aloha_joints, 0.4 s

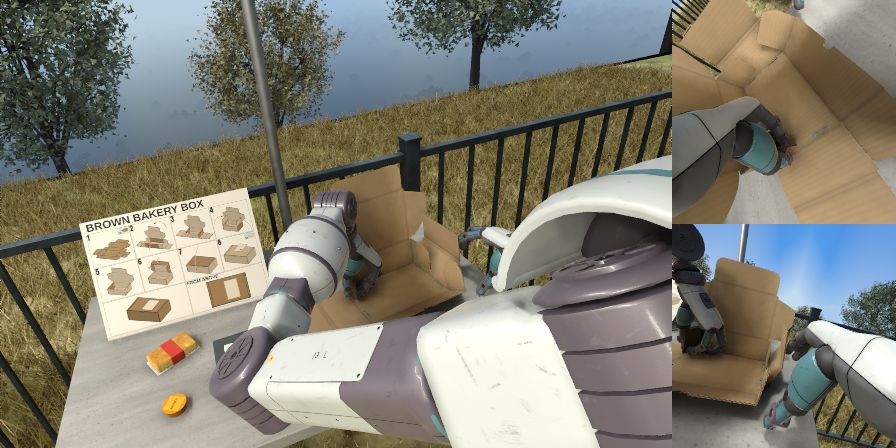R joints 37 52 -48 129 -14 -55 89, 625 -139 83, 49 30 -82, 87 -16 46, 108, tips 22 -6 154, 29 124 153, 6 122 154. L joints 72 30 -54 85 61 -83 -47, 756 130 29, 10 38 -92, -8 92 37, 15, tips 23 -50 153, 32 -68 148, 4 -102 148. Torso joints 489. Base. Camera -52 454 722, 82 -30 -49, -40 -91 -10
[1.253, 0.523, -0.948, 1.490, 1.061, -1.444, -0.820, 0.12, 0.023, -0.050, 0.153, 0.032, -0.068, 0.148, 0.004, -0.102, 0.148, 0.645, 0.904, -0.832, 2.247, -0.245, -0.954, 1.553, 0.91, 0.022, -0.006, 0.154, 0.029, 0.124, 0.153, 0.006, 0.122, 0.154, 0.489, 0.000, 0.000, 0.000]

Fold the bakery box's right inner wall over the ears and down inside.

[1.210, 0.550, -0.934, 1.525, 1.046, -1.371, -0.829, 0.00, 0.026, -0.067, 0.147, 0.029, -0.052, 0.141, 0.003, -0.111, 0.150, 0.621, 0.667, -0.863, 2.224, -0.497, -1.330, 1.519, 0.91, 0.022, -0.007, 0.153, 0.030, 0.122, 0.154, 0.006, 0.122, 0.154, 0.490, 0.000, 0.000, 0.000]
